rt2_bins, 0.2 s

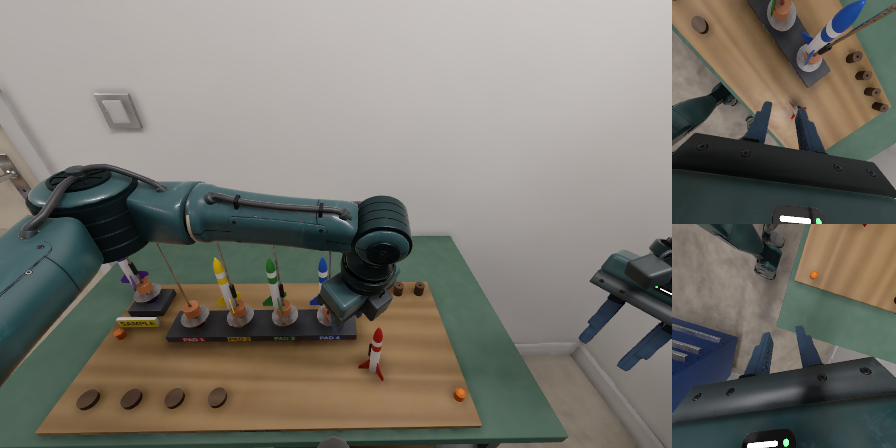R 319 -370 231, -12 21 -97, 87 50 -1, 33. L 396 -22 195, 17 15 -97, 64 -77 0, 34. Base. Head 0 35. Camera 117 -1 576, 82 -1 -57, -1 -100 0

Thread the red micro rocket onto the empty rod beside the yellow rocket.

0 128 128 128 128 128 128 179 132 99 118 131 126 107 176 128 128 128 128 128
